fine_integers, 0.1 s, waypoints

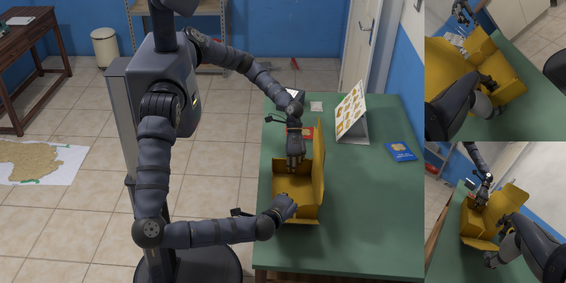R 423 -226 960, 19 43 -88, 35 81 47, 47, tips 18 7 119, 17 91 122, 5 47 99, -10 40 66, -22 39 60. L 459 123 870, 4 -2 -100, -3 100 -2, 35, tips 15 -22 125, 24 -72 125, 6 -72 125, -10 -40 65, -22 -39 60. Base. Camera 385 -1195 1987, -14 79 -60, 99 13 -6
42327,-22586,95968,6018,28924,7225,4702,1806,730,11928,1677,9125,12249,504,4741,9927,-991,3977,6572,-2172,3871,5971,45912,12333,86962,-512,31057,-263,3506,1484,-2188,12466,2374,-7187,12541,606,-7201,12550,-979,-3954,6507,-2174,-3949,5996,0,0,0

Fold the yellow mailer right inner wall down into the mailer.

42615,-22563,95825,6034,28954,7223,8780,1435,-1072,12327,2089,10499,12455,586,9786,12544,-999,3986,6651,-2153,3871,5967,45709,12629,85284,-230,31401,-8,3510,1475,-2101,12458,2395,-7182,12561,603,-7208,12547,-1070,-4186,7621,-2150,-3949,5999,7,2,-3
